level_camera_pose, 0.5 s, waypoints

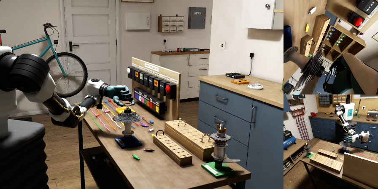R -64 389 1313, 38 17 -91, 92 1 39, 24, tips 15 19 124, 14 72 125, 7 43 70, -10 41 62, -21 39 57. Base. Camera 581, 0 25 97, 100 -1 0
R484597578538517409592501539024t500500500i500500500m500500500r500500500l500500500 B500500500

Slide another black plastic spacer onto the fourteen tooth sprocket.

R484601578538517409592501539010t500503499i500496499
